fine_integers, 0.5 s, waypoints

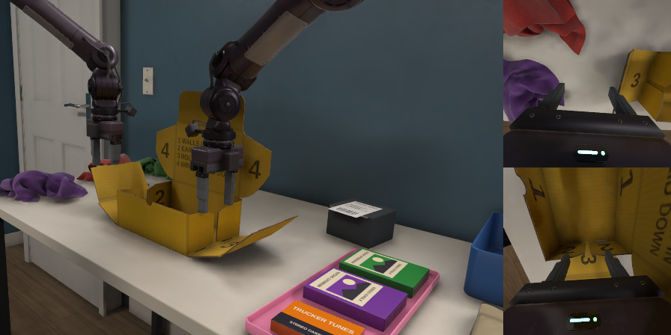R 376 -34 97, 1 0 -100, 100 0 1, 67. L 378 389 112, 1 0 -100, -1 -100 0, 85. Base. Camera -201 -568 330, 78 60 -19, 62 -78 6
37576,-3364,9729,22196,22180,121,6680,37801,38922,11183,-31402,87,-88,8467,0,0,0

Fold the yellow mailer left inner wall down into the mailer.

37435,-3558,8704,22212,22176,15,6784,37817,31891,14689,-31409,100,-35,8484,1,1,1
